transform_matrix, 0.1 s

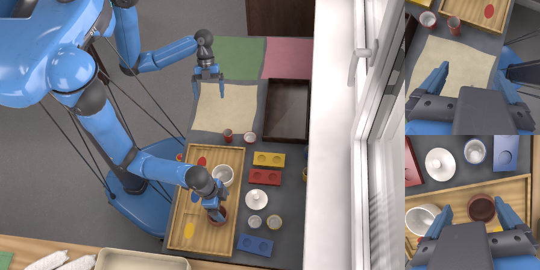R 429 -317 93, 25 0 -97, -1 -100 0, 88. L 318 131 125, 7 -57 -82, -99 -12 0, 94. Base. Camera 649 -856 1479, -20 50 -84, 98 16 -14
right matrix: 0.968 -0.010 0.249 0.429 -0.010 -1.000 -0.001 -0.317 0.249 -0.001 -0.969 0.093; gripper: 0.088
left matrix: 0.096 -0.993 0.070 0.318 -0.812 -0.119 -0.571 0.131 0.576 -0.002 -0.818 0.125; gripper: 0.094
base: 0.000 0.000 0.000

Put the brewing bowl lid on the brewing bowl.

right matrix: 0.973 -0.010 0.230 0.461 -0.009 -1.000 -0.003 -0.291 0.230 0.001 -0.973 0.095; gripper: 0.086
left matrix: 0.096 -0.993 0.070 0.319 -0.812 -0.119 -0.571 0.131 0.576 -0.002 -0.818 0.125
